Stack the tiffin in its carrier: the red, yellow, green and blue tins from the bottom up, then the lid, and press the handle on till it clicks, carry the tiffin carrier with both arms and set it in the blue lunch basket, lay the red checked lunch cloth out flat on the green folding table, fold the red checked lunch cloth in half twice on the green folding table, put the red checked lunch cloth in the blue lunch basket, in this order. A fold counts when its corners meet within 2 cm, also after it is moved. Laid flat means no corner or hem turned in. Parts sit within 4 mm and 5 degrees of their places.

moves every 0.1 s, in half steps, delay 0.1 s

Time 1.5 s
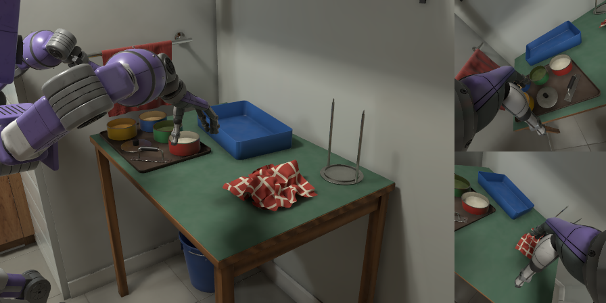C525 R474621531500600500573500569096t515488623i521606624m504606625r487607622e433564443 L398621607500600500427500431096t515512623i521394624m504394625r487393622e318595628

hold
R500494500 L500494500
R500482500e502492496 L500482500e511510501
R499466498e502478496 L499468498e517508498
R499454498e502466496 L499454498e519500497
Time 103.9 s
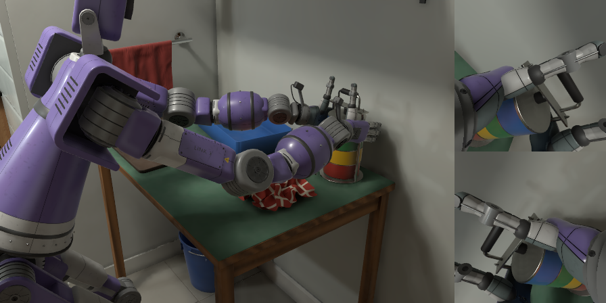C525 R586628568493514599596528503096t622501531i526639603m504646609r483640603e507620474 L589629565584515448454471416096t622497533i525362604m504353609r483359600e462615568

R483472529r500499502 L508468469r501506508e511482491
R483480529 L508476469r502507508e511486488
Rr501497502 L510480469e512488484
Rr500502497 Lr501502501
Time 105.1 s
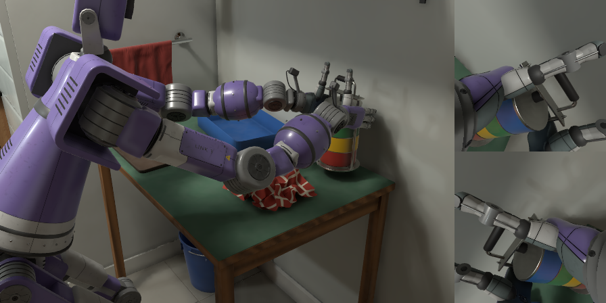C525 R581616573490513599596528506096t622501531i526639603m504646609r484637605e508618474 L584616570587513452457471414096t622498533i525362603m505353608r482357597e457614578

R432434568497488497500r500496504e504482529 L458434513504494502500i501493492m499501500r503507509
R424444575499488498500r499502498e499484533 L452444518503492500500i501494492r504507508
R416462580499488498500r499510491 L446462526502492499500i501494492m499501499
R413474582499488498500r499513486 L443472529502494499500i501497495m500500499r502504504
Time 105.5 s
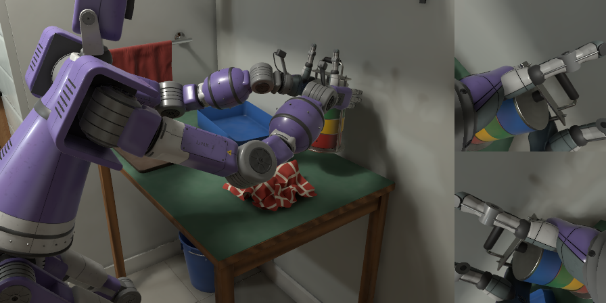C525 R570606582483514598595528512096t622501531i526639603m504646609r483636607e508616478 L574606579589515458463472411096t622498533i527355596m504354609r485363606e450616587

R405486586500488500500r501510488 L440480534502494499500
R405490586502490499500r502506491 L440484532500494497500
R402494586500488500500r502500498 L440486534502492499500
R404494585499488498500 L440486534500494500500
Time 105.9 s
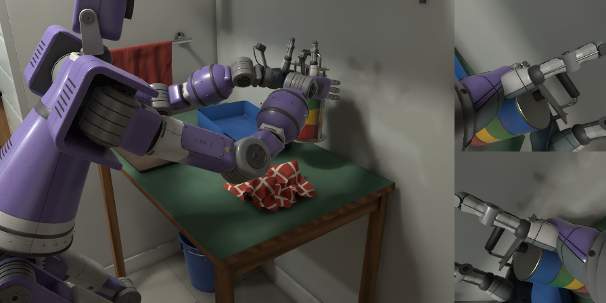C525 R556604594477514596594528518096t622501531i526639603m504646609r484648593e504618485 L559605591592515464468473409096t622498533i527353591m504354608r485363607e437621596

R403492583500488497500r501499500 L440484534500494500500e453502531
R401494584502490499500r501501498e474496552 L440488534500494500500e450500531
R403494583502490499500e484484546 L440488534502492499500e450498528
R404494582500488497500r501500498e495470539 L443486535502494499500
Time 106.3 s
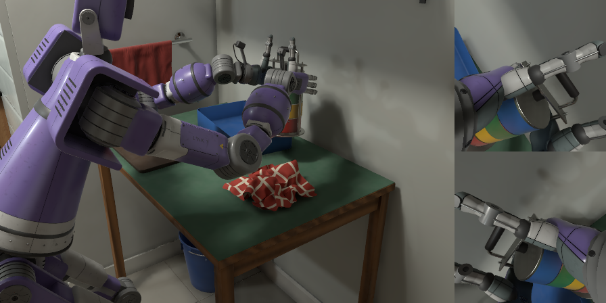C525 R541604607471514595593528524096t622501531i526639603m504646609r485647592e501617492 L545605604594515469474472407096t622498533i527352591m504354608r485363607e423622603

R403494580499488498500r501500499e499460541 L444486536500494500500
R401496582500488500500r502500498e496458544 L444488536500494500500
R404504576502490499500e490462546 L448498532501492502500
R413516568502490499500r501500498e485470543 L457510524501494502500
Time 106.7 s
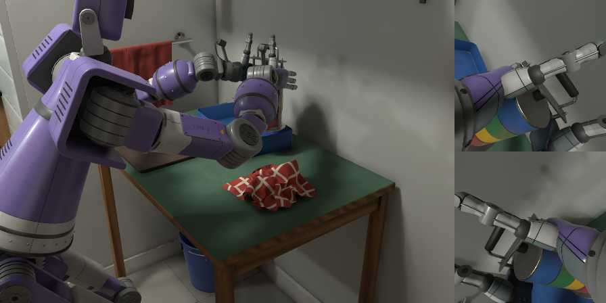C525 R528604618466515593591528529096t622501531i526639603m504646609r486647591e502611496 L532605615596514474479473406096t622498533i527352591m504354608r485363606e412620608

R433534551r501500498e485482534 L477528507
R451550535r501500498e487494522 L496544493500500500500
R463556525r501500498e488500516 L508550482
R469554519r501500498e488502516 L513548478
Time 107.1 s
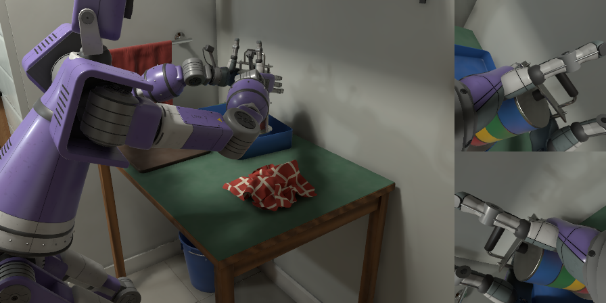C525 R520613625463514592590528532096t622501531i526639603m504646609r488647588e501608499 L523614622596515478482473405096t622498533i527352591m504354608r485363606e401622608

R471542518e488502516 L514536477
R471530518r501500498e487500519 L516526478
R469520519r501499498e487500519 L516516478
R469514519r501499498 L514512477
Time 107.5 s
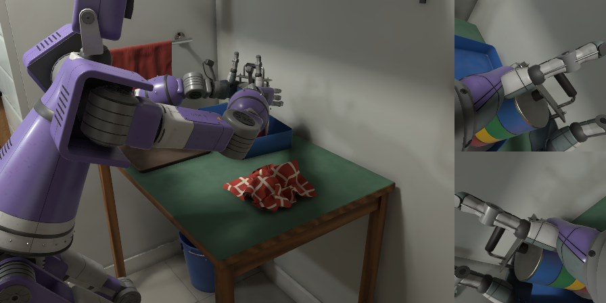C525 R519623625463514592590528532096t622501531i526639603m504646609r489647586e501608499 L523623622596515478482473405096t622498533i527352591m504354608r485363606e400626605

R469512519r501500498 L514510477m500499501r497493492
R469512519r501500498 L516508478r496493492
R469516519r501499498e485502519 L516512478r495493492
R470520521 L515518481r496493491
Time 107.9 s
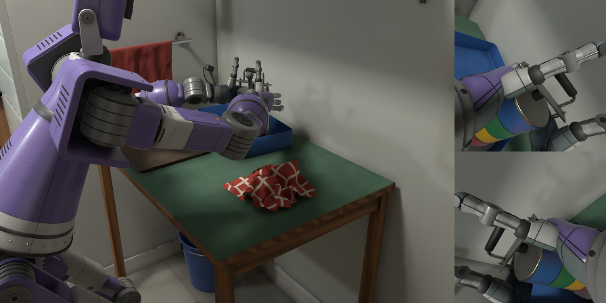C525 R519626624463514592591527532096t622501531i526639603m504646609r490646584e501608500 L523626621596515478482474405096t622498533i527352591m504353608r482358601e400628604

R471518525r501498500 L517518483m501501500r497494491
Rr501498501 Lm501501499r500494491
hold
hold
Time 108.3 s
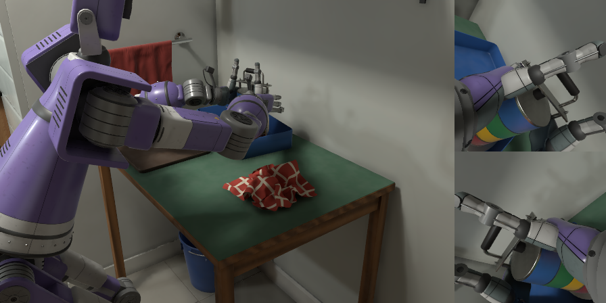C525 R519627624464516592591526531096t622501531i526639603m504646609r491643584e501608500 L523627621596516479483474405096t622498533i527352591m505354609r480352594e400628604

R471502525 L518502484m499498500r501499499
R471494525505496503500 L517496485499504498500m500499500r501500500
R471490525508496503500 L517492485503504497500m499500501r502501502
R470486524511496501500r501499500 L515488484506502498500r502502503
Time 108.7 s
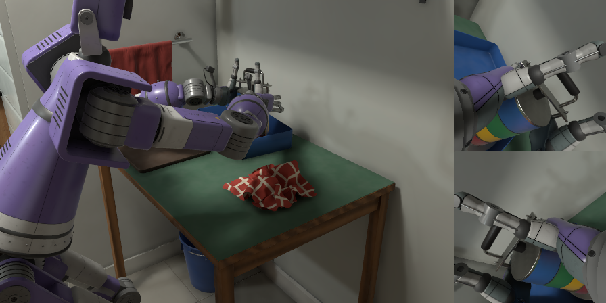C525 R519627624464515592591527532096t622501531i526639603m504646609r491643584e501609500 L523627621596516478483474405096t622498533i527352591m504353608r482351593e400628604

R470486521511496501500r501498501 L514488480510502499500m500501502r502502503
R471484518513496499500 L514488477510502499500
R471492518 L514496477
R471498518r500498500 L514502477
